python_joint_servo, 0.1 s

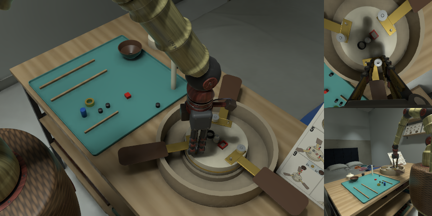R joints 17 17 39 92 1 31 -166, 541 -156 98, 0 0 -100, -53 -85 0, 24. Torso joints 254. Base. Camera 135 -542 868, 40 54 -74, 79 -61 -1
arm.servo_j([0.301, 0.305, 0.673, 1.611, 0.009, 0.544, -2.889])
arm.gripper.move(0.024)
torso.move(0.254)
base.move(0.000, 0.000, 0.000)

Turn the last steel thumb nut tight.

arm.servo_j([0.301, 0.305, 0.673, 1.611, 0.009, 0.545, -2.832])
arm.gripper.move(0.000)
